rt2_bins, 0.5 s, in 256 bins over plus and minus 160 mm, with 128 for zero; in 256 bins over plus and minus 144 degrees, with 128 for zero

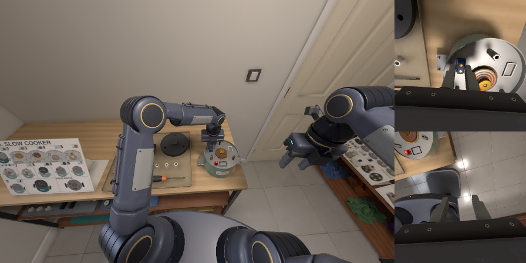R 282 -264 1222, 0 0 -100, 0 -100 0, 48. L 490 -20 995, 0 0 -100, 14 -99 0, 19. Base. Camera 51 8 1592, 67 8 -74, 11 -99 0

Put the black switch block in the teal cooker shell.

0 128 128 128 128 128 128 145 121 182 169 128 128 138 179 128 128 128
